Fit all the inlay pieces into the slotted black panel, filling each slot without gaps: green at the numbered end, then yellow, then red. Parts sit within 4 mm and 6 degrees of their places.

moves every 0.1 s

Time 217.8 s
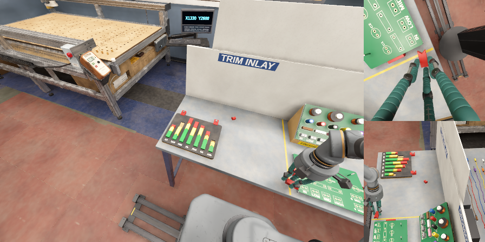C550 R618659297506600495493496400027e596547258

R500499500
hold
hold
R497498503500501500500
R492496506500503500500
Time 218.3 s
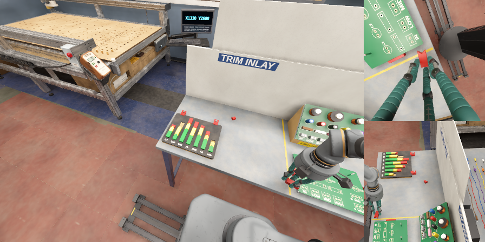C550 R617658297506600495492496400027e596547258

R482494514500506500500
R472492522500509500500
R464494528500511500500e490503516
R460497530500512501500e488506519
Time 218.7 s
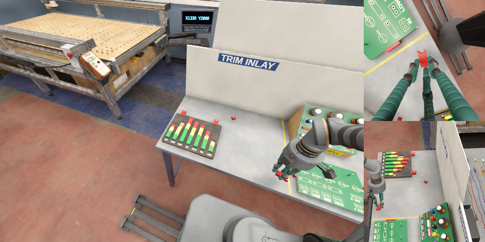C550 R606655306506600495479496402027e592547262

R459499531500513501500
R459500531501513501500
R459501532501513501500
R459500531501513501500
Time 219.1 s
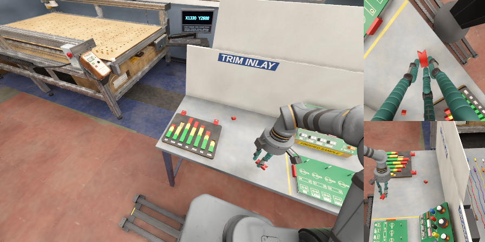C550 R588655319504600493460496408027e587550274

R459500531501513501500
R459500530500513500500
R459500531500513500500
R459500531501513501500
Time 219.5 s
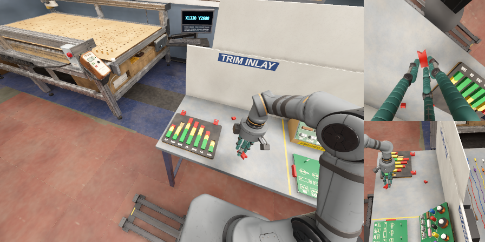C550 R569655333503600492442496418027e579553288

R460500530501513501500
R460500530501513500500
R460500531501513500500e478515526
R459500531501513501500
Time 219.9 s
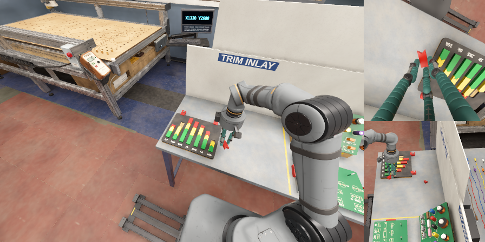C550 R551655346502600492427496432027e570559301

R460500530501513501500
R460500530501513500500
R459501530501513500500
R459500530501513500500
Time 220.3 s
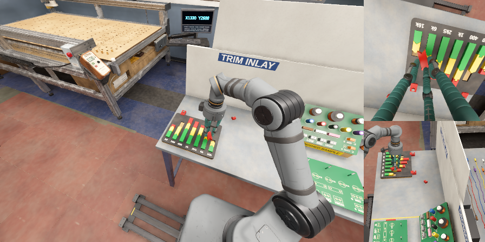C550 R533655359500600492415496448027e558565314

R460500530501513501500
R460500530501513501500
R460500530501513500500
R460500529501513500500
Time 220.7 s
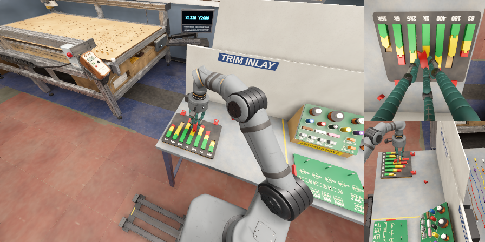C550 R515655373498600492406496467027e545573327

R463501527501512500500e471521522
R468501524501510500500
R477502518501507500500
R484504511501505501500
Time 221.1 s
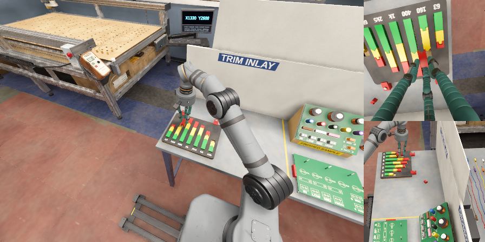C550 R501655383498600492402496482027e533581337

R492506506
R498506503501501500500
R500504501
R500502500
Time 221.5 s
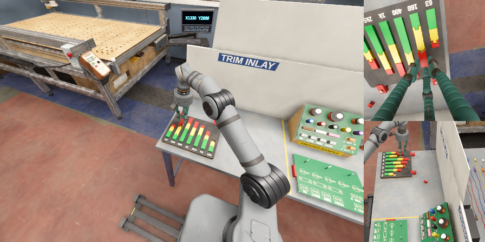C550 R499658384497600493401496484027e531583338

hold
hold
hold
R500501499
R500504499
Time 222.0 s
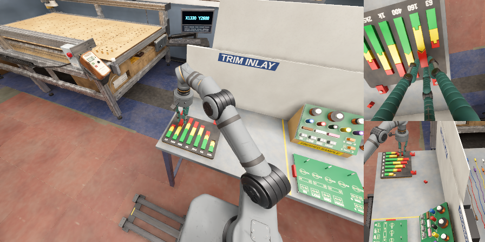C550 R499658384497600494401496484027e531583338

R500506500
R499507500
R499508500
R500508500
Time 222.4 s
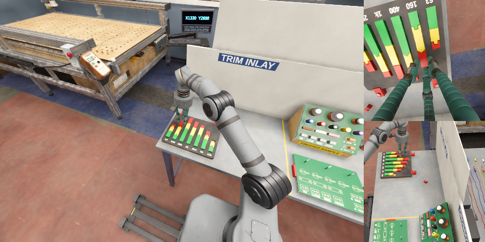C550 R499662384497600493401496484027e531585338

R501507500
R501504500
R500502500
hold
hold
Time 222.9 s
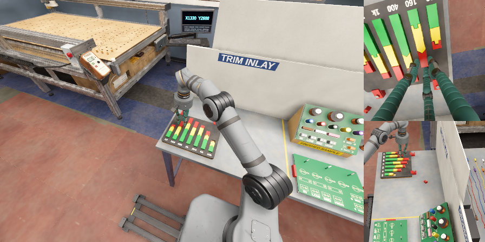C550 R499663384497600494401496484027e531586338

R500501500500499500510
R500501500500499500505
hold
R500501501
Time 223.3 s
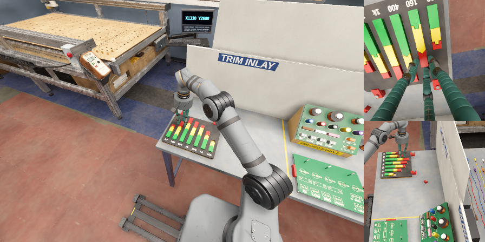C550 R499663384497600494401496484032e531585338

hold
hold
R500497500
R500492500
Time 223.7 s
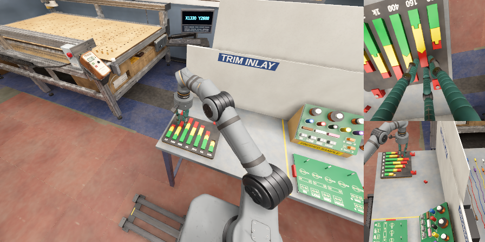C550 R499663384497600494401496484032e531585338

R500487500500501501500
R503484500500503500500
R512488502500510499500
R522494503499519499508
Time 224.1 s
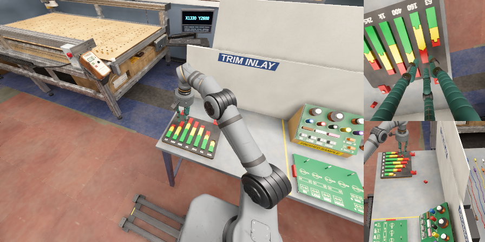C550 R501657385497600494400497491032e533582338

R536498504499531498500
R546500504500540497500e532498495
R551500505500543497500e535500495
R552499505500544498500e535501497
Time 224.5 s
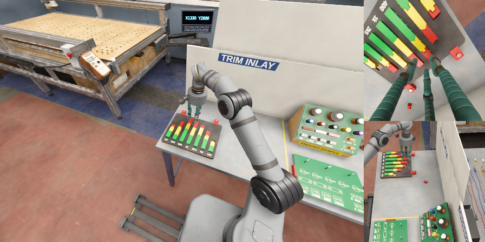C550 R520657387498600495411500545040e545581336

R551500506500544498500
R551500505500545497500
R551500505500545497500
R551500506501545498500
